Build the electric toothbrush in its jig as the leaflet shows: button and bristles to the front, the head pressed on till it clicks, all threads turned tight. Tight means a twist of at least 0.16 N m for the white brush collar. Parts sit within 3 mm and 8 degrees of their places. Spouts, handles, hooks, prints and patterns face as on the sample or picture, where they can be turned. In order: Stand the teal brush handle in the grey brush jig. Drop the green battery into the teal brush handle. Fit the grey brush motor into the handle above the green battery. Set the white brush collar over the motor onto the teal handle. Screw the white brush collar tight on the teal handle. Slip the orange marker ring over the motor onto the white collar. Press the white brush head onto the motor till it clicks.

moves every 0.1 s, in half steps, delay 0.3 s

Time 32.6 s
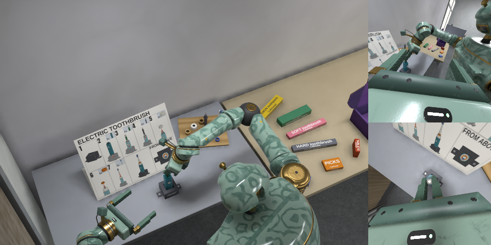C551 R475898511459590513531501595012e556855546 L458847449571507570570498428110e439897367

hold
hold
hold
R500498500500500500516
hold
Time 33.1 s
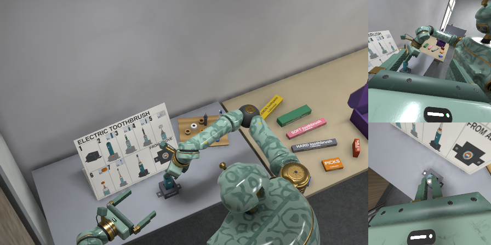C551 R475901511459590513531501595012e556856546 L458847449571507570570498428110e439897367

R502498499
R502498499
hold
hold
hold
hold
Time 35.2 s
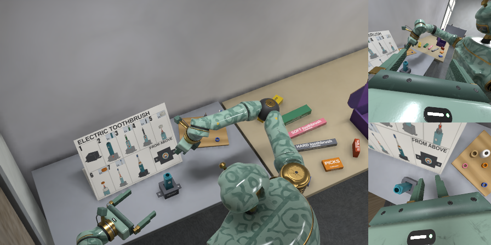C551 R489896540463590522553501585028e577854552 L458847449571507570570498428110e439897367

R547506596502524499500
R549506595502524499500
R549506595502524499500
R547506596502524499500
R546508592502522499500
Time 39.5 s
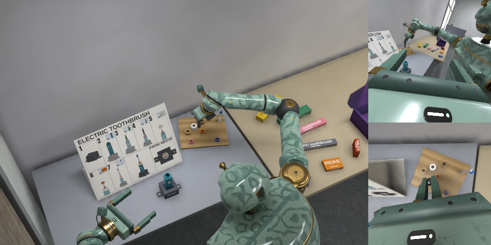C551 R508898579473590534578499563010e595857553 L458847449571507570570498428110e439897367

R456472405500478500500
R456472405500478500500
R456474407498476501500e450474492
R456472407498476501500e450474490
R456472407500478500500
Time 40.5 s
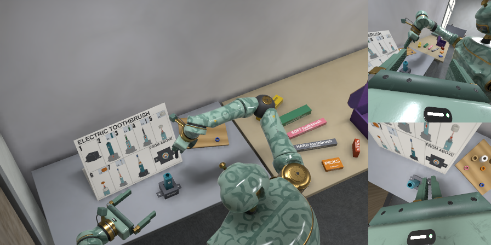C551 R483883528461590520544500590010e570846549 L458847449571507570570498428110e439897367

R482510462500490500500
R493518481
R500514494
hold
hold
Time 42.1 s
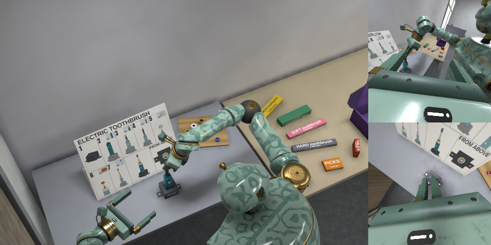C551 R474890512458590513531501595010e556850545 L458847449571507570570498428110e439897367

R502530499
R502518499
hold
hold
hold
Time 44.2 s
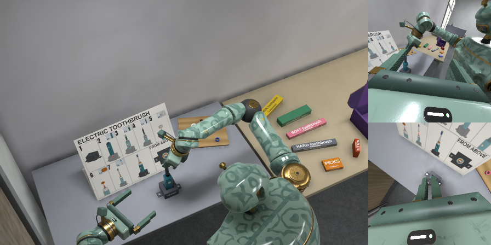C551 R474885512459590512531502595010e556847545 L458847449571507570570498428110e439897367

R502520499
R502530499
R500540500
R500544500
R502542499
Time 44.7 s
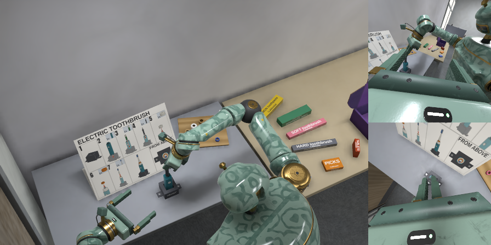C551 R474889512458590513531500595010e556849545 L458847449571507570570498428110e439897367

R502532499
R502520499
hold
hold
R500500500
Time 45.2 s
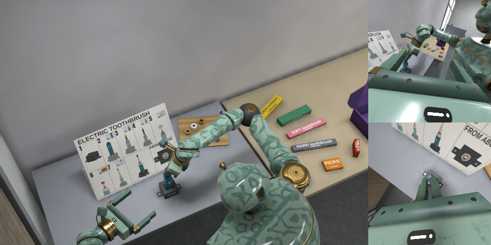C551 R474899512458590513531500595010e556854546 L458847449571507570570498428110e439897367

hold
hold
hold
R502498499500500500516
hold
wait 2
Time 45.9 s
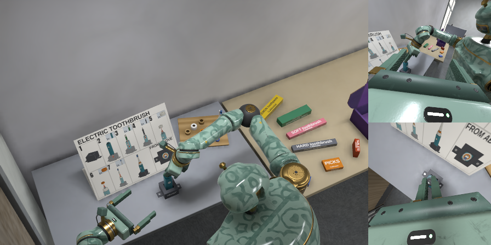C551 R474900512458590513531500595010e556855546 L458847449571507570570498428110e439897367

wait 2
R500484500
R501466502
R505442509499498498500
R510428522499494496500
R517436543498490494500
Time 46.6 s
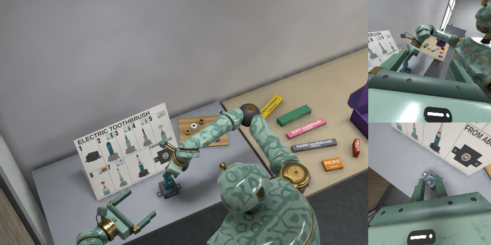C551 R474898512458590513531500595026e556854546 L458847449571507570570498428110e439897367

R524456562499488490504
R529482581497484486500
R533502592498480484500
R537514597498480484500
R537516597498480484504
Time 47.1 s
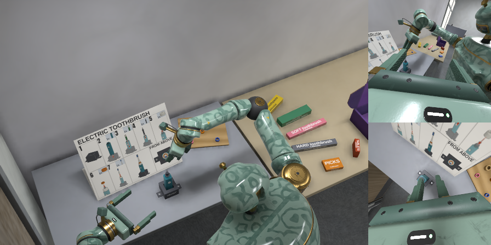C551 R479883523462592509523500597030e563846547 L458847449571507570570498428110e439897367

R537518597500480483500
R537518597501480485500
R537518597501480485500
R537518597503480484508
R535520598503480484500
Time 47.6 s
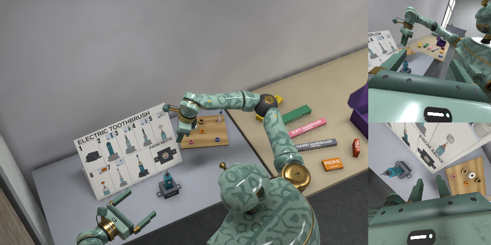C551 R489888552477597500502501600034e573846550 L458847449571507570570498429110e439897367

R535526598503480484500
R533538592505482483500
R530550585505482485500
R525566572504484488500
R521582558503488490500
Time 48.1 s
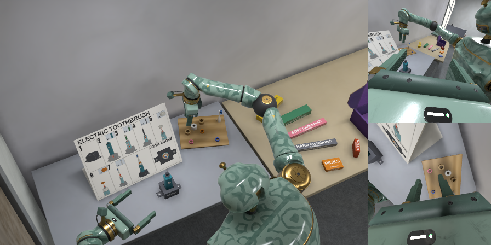C551 R498894576490599498486501599042e572845550 L458847449571507570570498429110e439897367

R515592541504492492500
R507592525504494494500
R502570512
R501546502
R500522500
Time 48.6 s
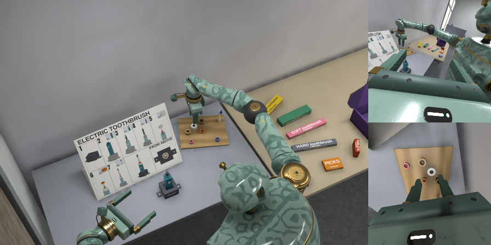C551 R505915592500600499475501597042e563854549 L458847449571507570570498429110e439897367

hold
hold
hold
R501512497
R501526497
R499530498
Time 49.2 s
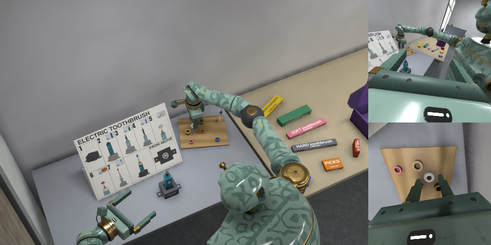C551 R504923593500600500474500597042e561860548 L458847449571507570570498428110e439897367

R499524498
hold
R502502499
hold
hold
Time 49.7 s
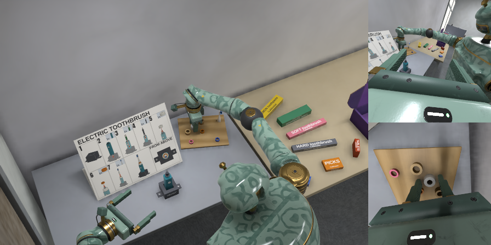C551 R504929592500600500474500597042e560863548 L458847449571507570570498428110e439897367

R500498500500500500460
R500498500500500500460
R500498500500500500467
hold
hold
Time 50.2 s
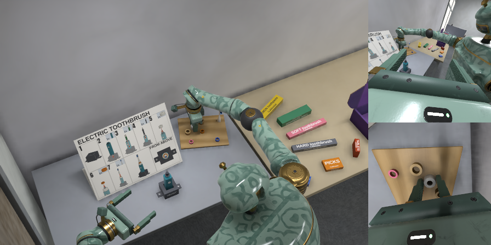C551 R504930592500600500474500597028e560863548 L458847449571507570570498428110e439897367

hold
R501482497
R502464499
R502448499
R502442499
R502436499
R501432497
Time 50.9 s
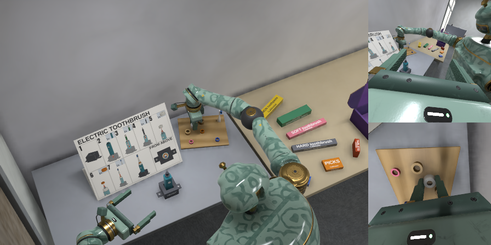C551 R504926592500600500474500597028e561861548 L458847449571507570570498428110e439897367

R498424494500498500500
R495416485500494500500
R490416465500486500500
R485424446500476500500
R479444429498468501500
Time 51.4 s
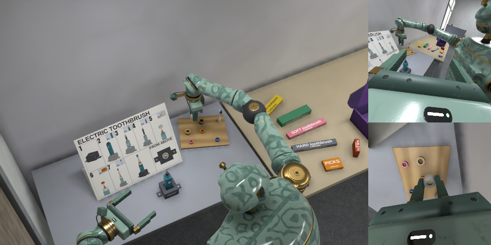C551 R504908592500600500473500596028e562852548 L458847449571507570570498428110e439897367

R473466418497464499500
R471482413499462498500
R470490411500462500500
R470492411498464501500
R470492411498462501500
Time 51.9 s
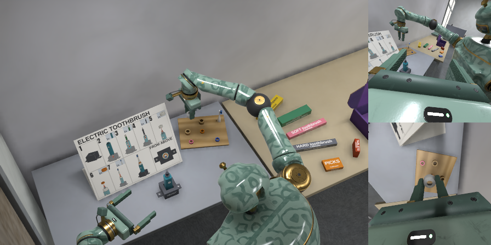C551 R499891577500600500451500587028e565841547 L458847449571507570570498428110e439897367

R471494413500462500500
R471494413500462500500
R471492413498462501500e473498489
R471492413498462501500e466502487
R471494413499462498500e464496481
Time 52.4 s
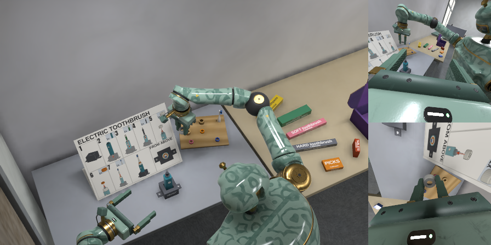C551 R491889553500600501424499565028e563838545 L458847449571507570570498428110e439897367

R471492413500462500500
R471492413500462500500
R472494415498464501500
R474502422498464501500
R479512435500466500500
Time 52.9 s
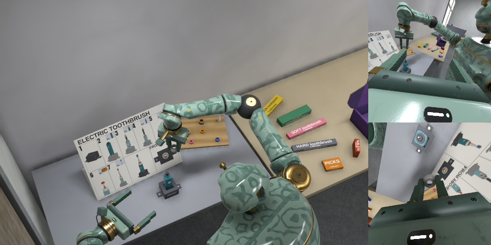C551 R482887530500600501406500534028e553836541 L458847449571507570570498428110e439897367

R488518460500474500500
R496520482498480501500
R501514496498466501500
R500504500500446500500
R500498500500426500500
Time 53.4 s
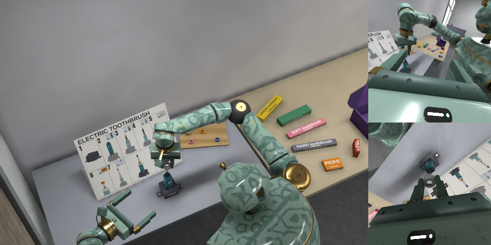C551 R475890511500600500400500501028e544837535 L458847449571507570570498428110e439897367

R502498499500414500500
R502498499500410500500
R502498499500412500500
R502500499500426500500
R500500500502442499500
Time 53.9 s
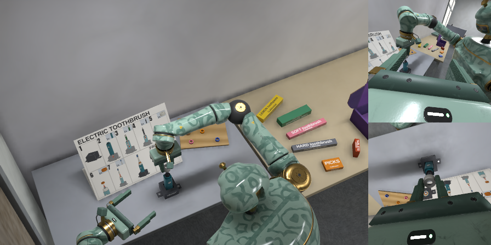C551 R475891511500600499414499450028e544835534 L458847449571507570570498428110e439897367

R500498500502466499500
hold
hold
hold
R502506499498500501500
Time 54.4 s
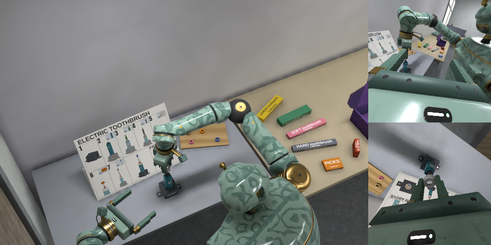C551 R475891511500600500458500409028e544834534 L458847449571507570570498428110e439897367

R502512499
R502522499499500503500
R502530499
R502532499
R500530500
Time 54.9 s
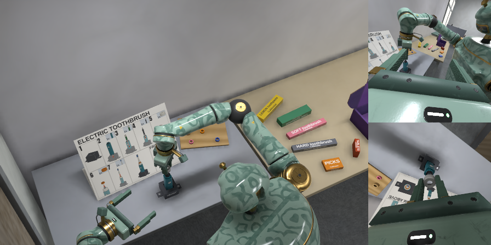C551 R475893511499600499458499409028e544835534 L458847449571507570570498428110e439897367

R500524500
R502516499
R502512499
R500510500
hold
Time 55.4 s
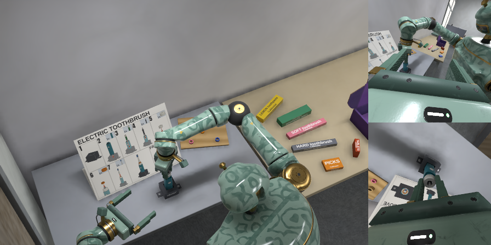C551 R475901511499600499458498409028e544839536 L458847449571507570570498428110e439897367

hold
R500502500500530500500
R500502500500564500500e499516504
R500502500500588500500
R500502500500600500500
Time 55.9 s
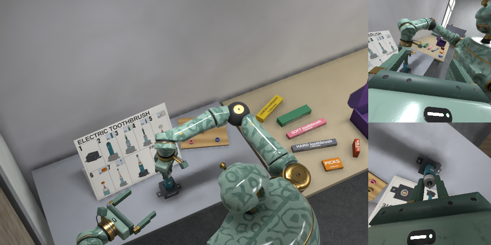C551 R476902511499600499456499410028e544840536 L458847449571507570570498428110e439897367

R500500500500606500500
R500500500500606500500
R500500500501606502500
R500500500501606502500
R500500500500606500500
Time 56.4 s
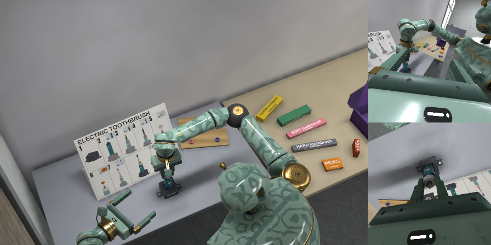C551 R475902511500600500403500476028e543843536 L458847449571507570570498428110e439897367

R500500500500606500500
R500500500500606500500
R500500500500606500500
R500500500500606500500e499522503
R500500500500606500500
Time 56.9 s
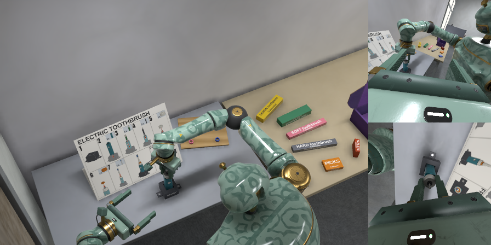C551 R475902511501600500427501568028e543846537 L458847449571507570570498428110e439897367

R500500500500606500500
R500500500500606500500
R500500500500606500500
R502500499500606500500e499526503
R502500499500606500500
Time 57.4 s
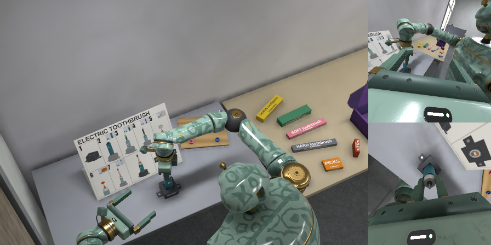C551 R475903511502600499517501598028e542851537 L458847449571507570570498428110e439897367

R500500500500606500500
R500500500500606500500
R502500499500606500500
R502500499500606500500
R499500498500606500500e497530497
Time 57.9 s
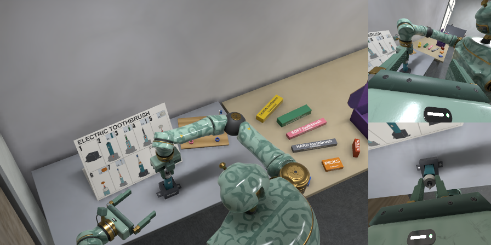C551 R475903511502600498592499539028e542857538 L458847449571507570570498428110e439897367

R499500498500606500500
R499500498500606500500e499516498
R501500497498604501500e503502503
R501500497499602503500
R500500500498592501500
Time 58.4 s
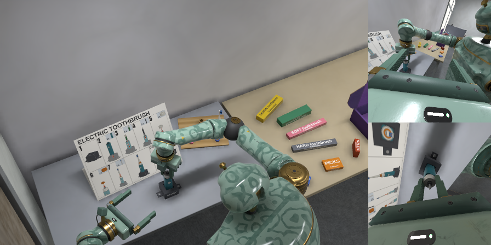C551 R476903511501600498583498444028e541863537 L458847449571507570570498428110e439897367

R500500500498576501512
R499500498500544500500
R501500497500516500500
hold
R500498500501494502500
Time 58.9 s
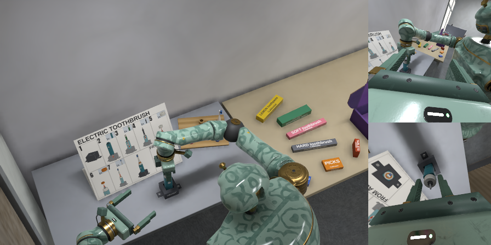C551 R476903511499600498516498401040e541866537 L458847449571507570570498428110e439897367

R500498500501466502500
R502498499500436500500
R502498499500412500500
R500500500500398500500
R501500502500392500500
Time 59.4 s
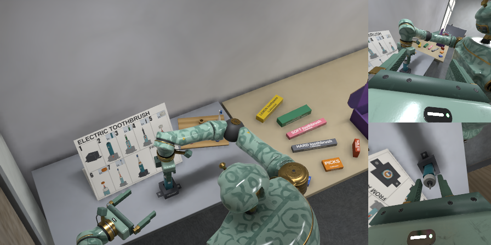C551 R475903511499600498529498404040e541866537 L458847449571507570570498428110e439897367

R501498502501390502500
R502498499501390502500
R502498499500390500500
R500498500500390500500
R499498498501390502500
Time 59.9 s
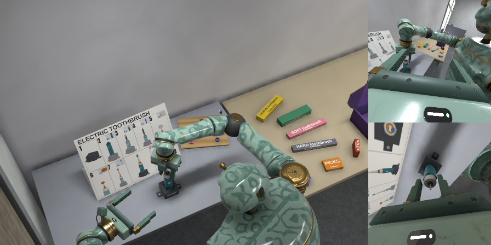C551 R475903511500600497595499470040e542859538 L458847449571507570570498428110e439897367

R499500498501390502500e499486498
R500498500500390500500
R502498499500390500500
R502498499501392502500
R502500499500392500500
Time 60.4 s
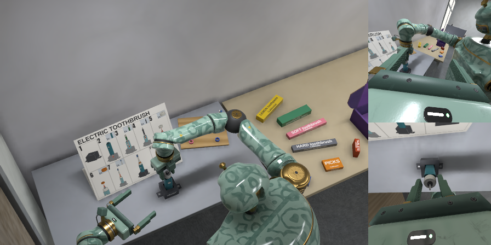C551 R475903511502600498574500567040e542853538 L458847449571507570570498428110e439897367

R500498500500390500500
R499498498501390502500
R502498499501390502500
R502500499500390500500
R502500499500390500500e502492499
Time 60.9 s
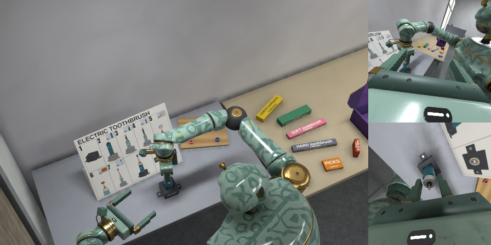C551 R475903511501600500481500598040e542847537 L458847449571507570570498428110e439897367

R502500499500390500500
R502498499500390500500
R502498499500390500500
R500498500500390500500
R500498500500390500500
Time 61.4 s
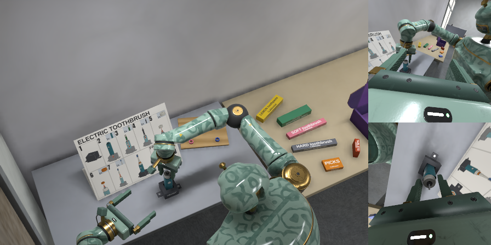C551 R475903511500600500406500534040e543844536 L458847449571507570570498428110e439897367

R502498499500390500500
R502500499500390500500
R502500499500394500500
R502498499500414500500
R502498499500438500500
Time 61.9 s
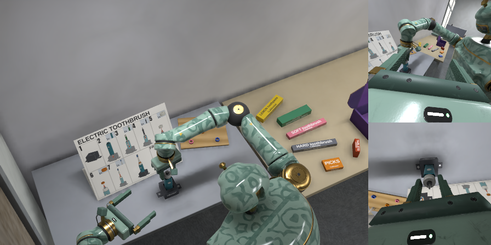C551 R475903511499600499423499437040e544840536 L458847449571507570570498428110e439897367

R500500500500466500500
R500500500
hold
R502498499500500500483
hold
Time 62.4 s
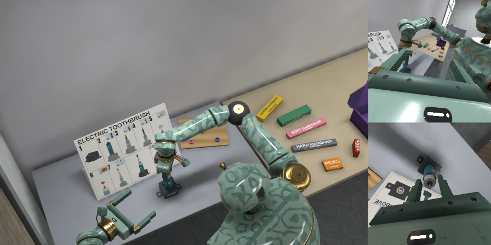C551 R475903511499600498471498404040e544839535 L458847449571507570570498428110e439897367

hold
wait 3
R502498499500532500500
R501498497500566500500e499510503
R499500498500588500500
R500500500500602500500
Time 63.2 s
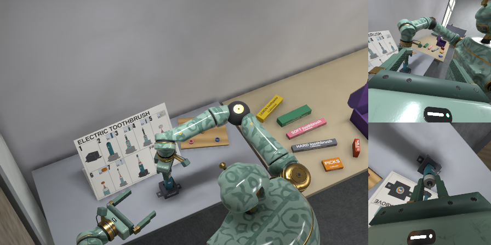C551 R476903511499600498471498404028e544839535 L458847449571507570570498428110e439897367

R500498500500608500500
R500498500500608500500
R500498500500608500500
R501498497501608502500
R501500497501608502500
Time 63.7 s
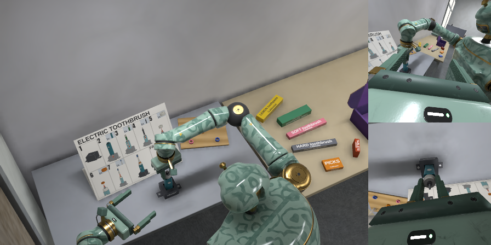C551 R475903511500600500406500465028e543841536 L458847449571507570570498428110e439897367

R500500500500608500500
R500498500500610500500e497520503
R500498500500608500500
R500500500500608500500
R500498500500608500500
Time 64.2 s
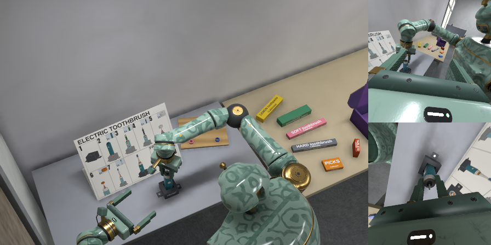C551 R475903511501600500415500553028e543843536 L458847449571507570570498428110e439897367

R500498500501608502500
R500498500501608502500
R500500500500610500500
R500500500500610500500
R502500499500608500500
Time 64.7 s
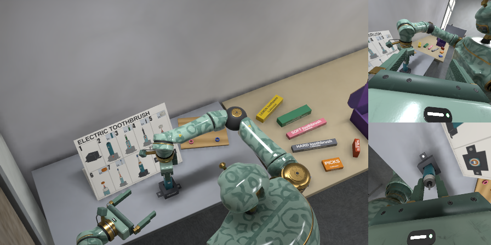C551 R475903511502600500500500600028e542848537 L458847449571507570570498428110e439897367

R502498499500608500500
R502498499500608500500
R502498499500608500500e501528502
R500500500500608500500
R499500498500610500500
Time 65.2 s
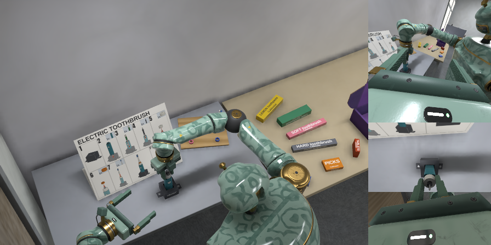C551 R475903511502600498585499552028e542853538 L458847449571507570570498428110e439897367

R499500498500608500500
R499498498500608500500
R502498499499608503500
R502498499499606503500
R500500500500594500500
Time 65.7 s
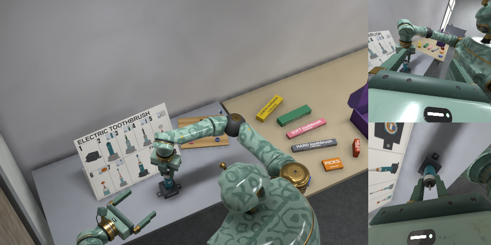C551 R476903511501600498589498455028e542859538 L458847449571507570570498428110e439897367

R499500498500578500511
R499500498500546500500
hold
R502498499
R502498499500494500500
